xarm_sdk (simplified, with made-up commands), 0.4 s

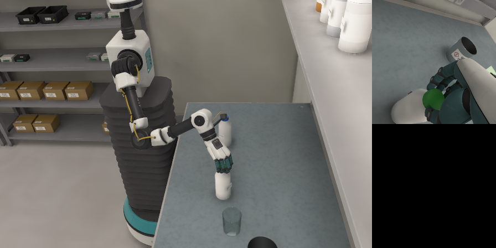R 479 -469 170, 3 0 -100, 71 -71 2, 28, tips 10 26 123, 24 66 125, 4 71 125, -12 62 122, -27 64 109. Camera 576 -1465 1145, -19 78 -60, 98 17 -8
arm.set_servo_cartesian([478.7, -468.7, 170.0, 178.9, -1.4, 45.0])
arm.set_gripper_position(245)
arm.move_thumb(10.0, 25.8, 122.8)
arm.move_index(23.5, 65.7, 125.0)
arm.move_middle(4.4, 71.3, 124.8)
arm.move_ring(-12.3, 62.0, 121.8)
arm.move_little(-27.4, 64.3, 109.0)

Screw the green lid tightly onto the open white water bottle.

arm.set_servo_cartesian([478.1, -470.3, 154.3, 180.4, -1.3, 27.9])
arm.set_gripper_position(110)
arm.move_thumb(18.7, 63.8, 106.7)
arm.move_index(20.3, 43.8, 116.6)
arm.move_middle(4.4, 57.3, 120.9)
arm.move_ring(-12.4, 57.7, 120.0)
